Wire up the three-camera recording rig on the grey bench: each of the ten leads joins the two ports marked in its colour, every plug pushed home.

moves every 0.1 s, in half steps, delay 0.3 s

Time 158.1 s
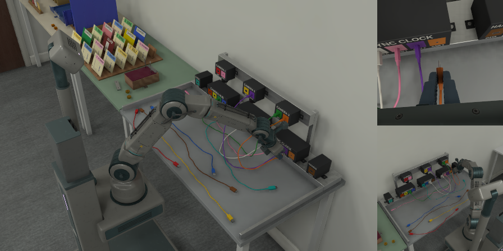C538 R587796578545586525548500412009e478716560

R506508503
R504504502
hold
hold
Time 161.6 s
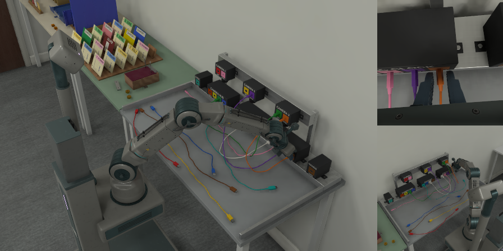C538 R599803585543585530555501417020e491726560

R485472489
R478462484500502500508
R472454479500508500500
R465454471500516500500
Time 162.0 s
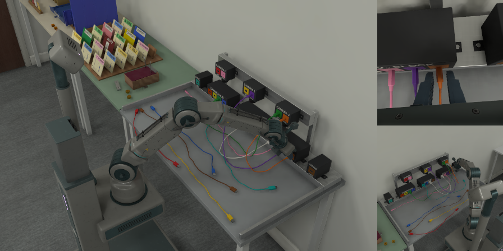C538 R598801584544585529555500417020e490725560

R461460468500524502500
R457464470500532502500
R455470476500536500500
R453472477498536500500
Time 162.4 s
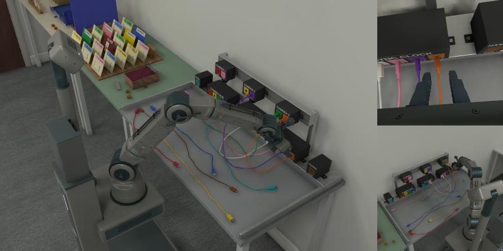C538 R592792579546585526549500413028e482719560

R454474479498536500500
R452476481500538500500
R448478485500538500500
R446480487498536502500
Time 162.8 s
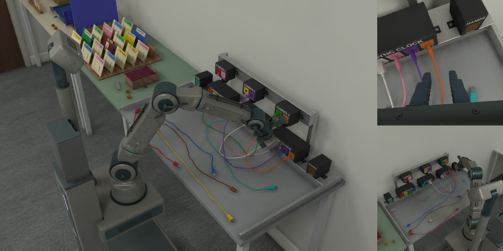C538 R583786574550585514525501403028e471711564

R447482489498536502500
R445484493500538502500
R443486496500538500500
R442490500498536500500
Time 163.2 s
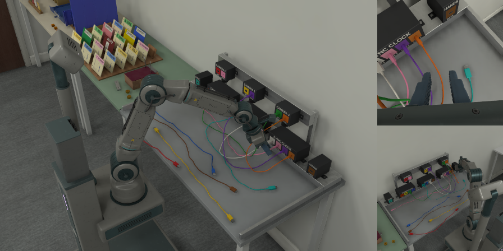C538 R573782571552585502502501400028e459705569

R442494502498536502500
R444496504500538502500
R444500506500538500500
R443504510500538500500
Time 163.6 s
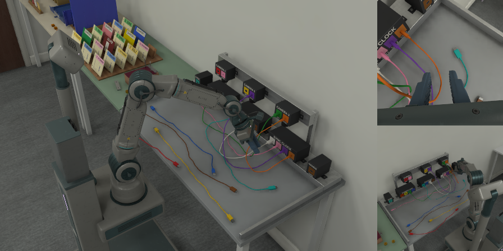C538 R560779570550586486473500404028e449702571

R443506512500538500500
R445510514500538500500
R447514515500538500500
R449518517500536502500
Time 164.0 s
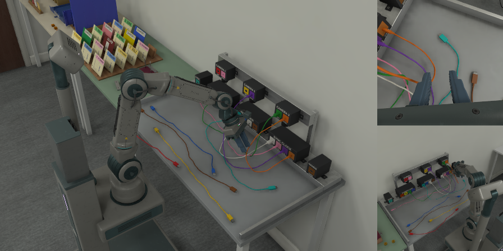C538 R548779571544586474449500414028e442700571

R450522519500536502500
R450524521500538500500
R452528521500538500500
R456530521500536500500
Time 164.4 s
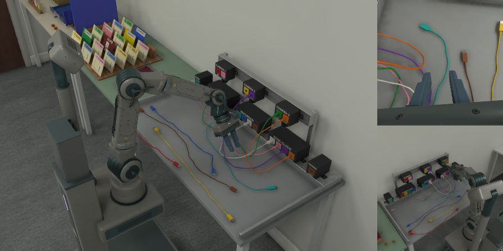C538 R537783574535586464428500431028e439700571

R460534520500536502500
R460538520500538502500
R462542518500538500500
R465544516500536500500
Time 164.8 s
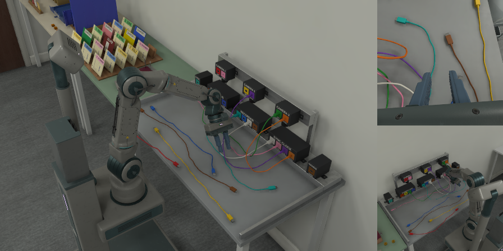C538 R527788579525586456412501452028e439700574

R467546513502532500500
R471546511502526500500
R477540506500516500500
R486530501500508500500
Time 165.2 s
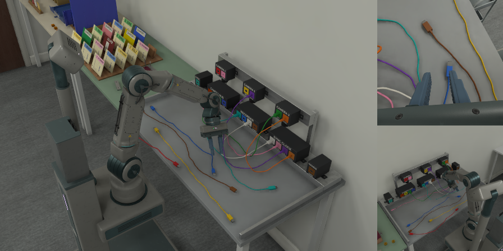C538 R520797582512586451403500477028e443702580

R492516501
R498506500
R500502500
hold
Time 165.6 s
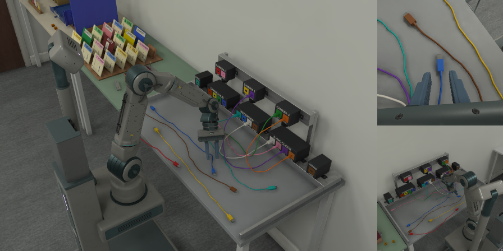C538 R515805583507586450401500487028e446703584

hold
hold
R502506496500502500500
R501514492
R502526484
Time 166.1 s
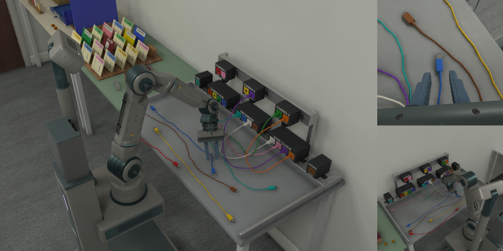C538 R515805583507587450401500487028e446703584

R502532480500502500500
R504534480
R502532484
R501526488
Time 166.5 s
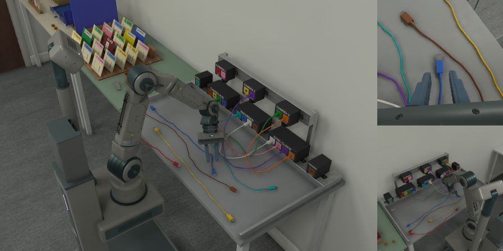C538 R516808582506587450401500488028e448704585

R501522492
R501516494
R500510496
R500504498
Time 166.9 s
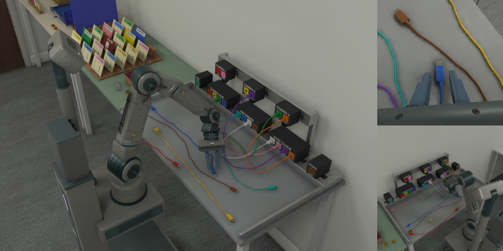C538 R516815578506587450401500489028e451705587

hold
R500502500500502502472
hold
hold
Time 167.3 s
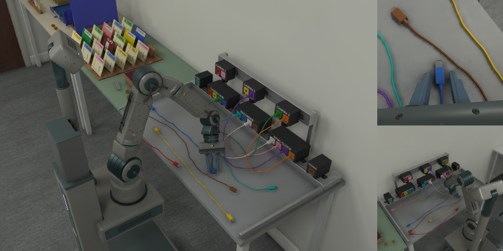C538 R516817578506587450401500489028e452706588

hold
hold
hold
R498496500
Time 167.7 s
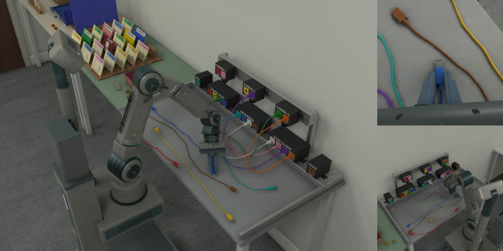C538 R517817578505587450401500490013e453706588

R498486500500498500500
R498464500500494500500
R498442500500488500500
R498422500500478500500
R498412502500470500500
R498408504500466500500
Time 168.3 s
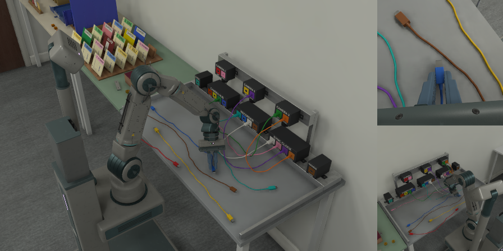C538 R516812578506587451401500487013e450705586

R499410510500464500500
R501410514500464500500
R504412522500464502500
R507416529498462502500
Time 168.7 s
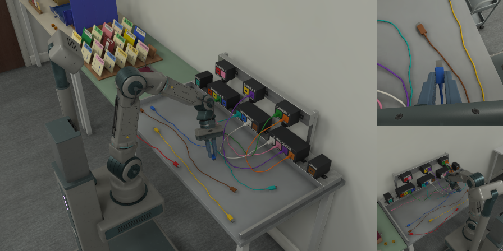C538 R516794578517587453406500466013e438700575

R508420537498462500500
R511426545500464500500
R512432555500464500500
R515440565500462500500
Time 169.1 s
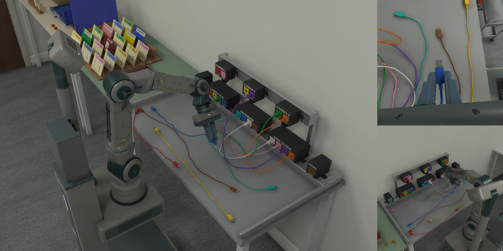C538 R516776583529587459419499442013e429698565

R515448571500462500500
R516458577500464500500
R516470583500464500500
R519480585502462500500
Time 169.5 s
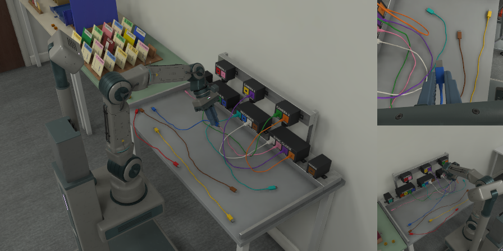C538 R518763593538587467434500425013e426698562

R519490587502462500500
R521502588502462500500
R521512588500462500500
R521522584500462500500
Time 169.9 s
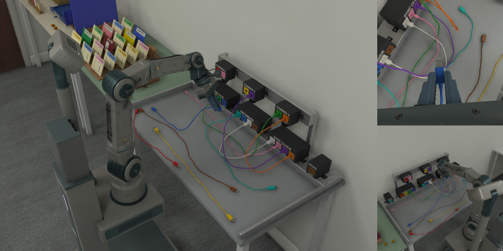C538 R522756612545587480460500408013e428698567

R520530580500462500500
R524540576502464500500
R525546572502464500500
R526556564502462500500
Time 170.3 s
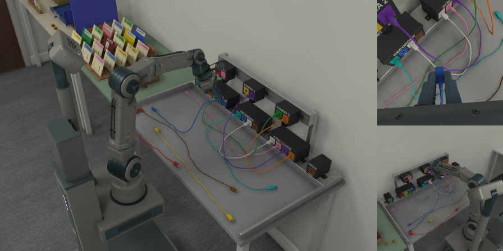C538 R526759630549587492486499401013e433699574

R528562556500462500500
R532570543500462500500
R534576535502462500500
R534580521502462500500
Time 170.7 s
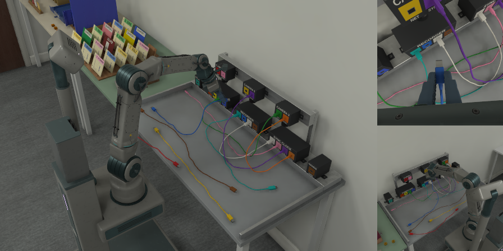C538 R530767643550587504509500400013e439701582

R535580509500464500500
R536576498500468500500
R535574490502472500500
R529564487502480500500
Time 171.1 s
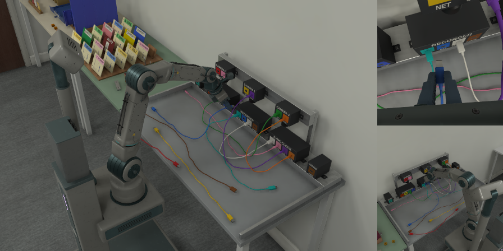C538 R538785651546586519539500408013e446704587

R523552488500488500500
R516534494
R512520499
R508508501
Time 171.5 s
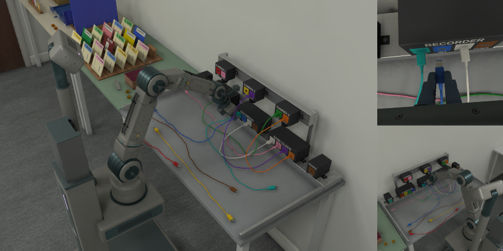C538 R545799650543586527554500416013e457708588

hold
hold
hold
R502498502500500502500
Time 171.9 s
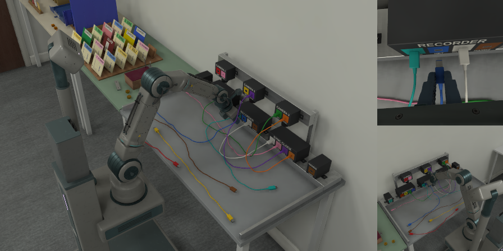C538 R547803649542586528555500417013e460710589

R506498503
R509498505
R511498507500500502500
R511498509
R513500507
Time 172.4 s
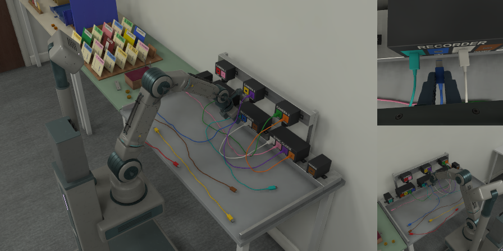C538 R548803650542587528555500417013e461710589

R513500509
R515500509
R515500509
R515500509
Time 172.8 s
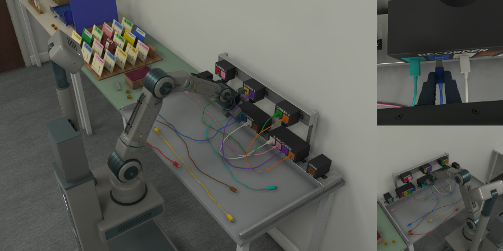C538 R550803651541587528555501417013e463711590

hold
hold
hold
R515502511
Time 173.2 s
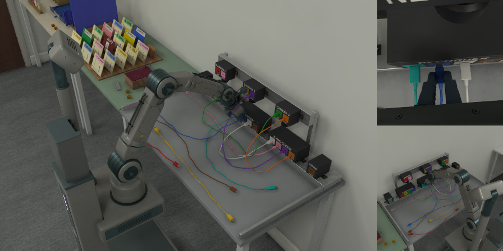C538 R552803653540587527555501417013e465713591

R523504514
R521504514
R515504509
R508502503
R500500498
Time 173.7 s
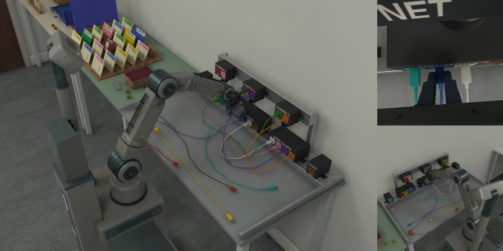C538 R553803653540588527555501416013e466714592

R498498496
hold
hold
R500498496500500500510
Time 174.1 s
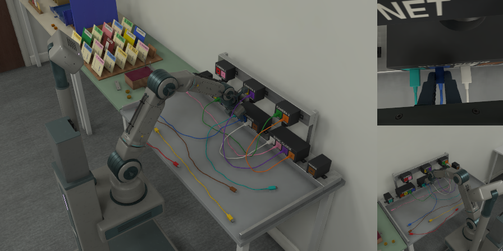C538 R553803653540587527555501416013e466713592

hold
R498498498
R496494500
R494486497
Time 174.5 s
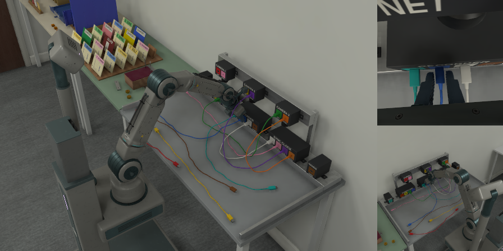C538 R553803653541587528555501417023e466713591

R485472493
R477460492500498500506
R464450500500492500500
R450448507500486500500
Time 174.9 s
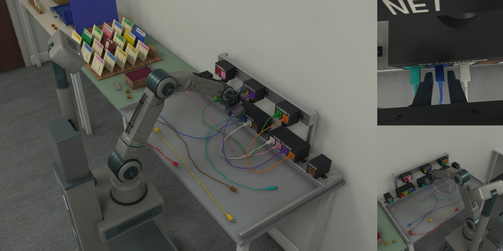C538 R553801653541587528555501417023e465712591

R438454520500476500500
R429464529500468500500
R423476532500464500500
R419480532500464500500
